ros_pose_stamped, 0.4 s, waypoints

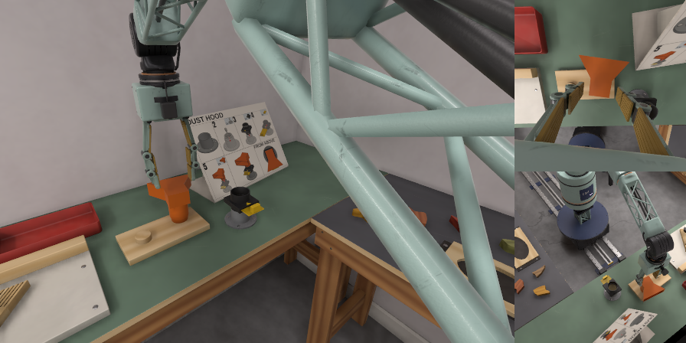R 1031 -201 166, -1 0 -100, -16 -99 0, 82. Camera 396 31 487, 69 -58 -44, -64 -77 1
pose: {position: {x: 1.0311, y: -0.2009, z: 0.1657}, orientation: {x: 0.997, y: -0.080, z: -0.004, w: 0.000}}
gripper: {position: 0.0820}

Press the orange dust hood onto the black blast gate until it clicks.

pose: {position: {x: 1.0317, y: -0.2009, z: 0.1541}, orientation: {x: 0.997, y: -0.080, z: -0.002, w: -0.001}}
